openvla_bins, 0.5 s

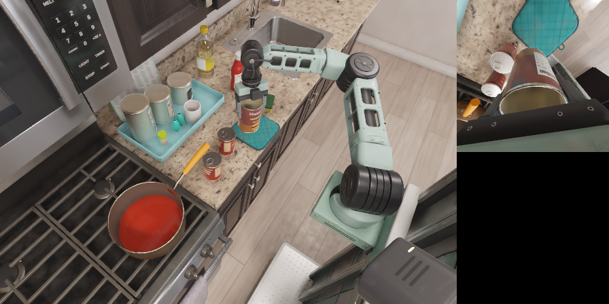R 85 -155 1039, 4 72 69, 94 -26 22, 85. Camera 1907, 3 -56 -83

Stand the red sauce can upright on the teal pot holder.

162 109 208 128 128 128 173
